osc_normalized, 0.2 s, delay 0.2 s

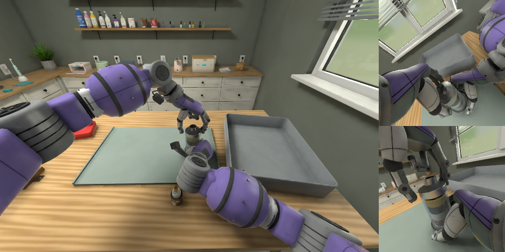R 589 -4 30, 64 40 -65, 60 -79 10, 57, tips 16 10 124, 25 77 125, 7 87 125, -10 43 56. L 592 -4 125, 0 1 -100, -15 99 1, 62, tips 15 -8 124, 24 -85 125, 6 -86 125, -10 -42 60. Base. Head 1 35. Camera 179 1 436, 81 1 -58, 1 -100 0

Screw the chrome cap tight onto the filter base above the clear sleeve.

[0.000, 0.000, 0.000, 0.000, 0.000, 0.000, 0.12, 0.000, 0.000, 0.000, 0.000, 0.000, 0.000, 0.000, 0.000, 0.000, 0.000, 0.000, 0.000, 0.002, -0.001, -0.001, -0.002, 0.003, 0.554, -0.29, 0.000, 0.000, 0.000, 0.000, 0.000, 0.000, 0.000, 0.000, 0.000, 0.000, 0.000, 0.000, 0.000, 0.000, 0.000, 0.000, 0.000]
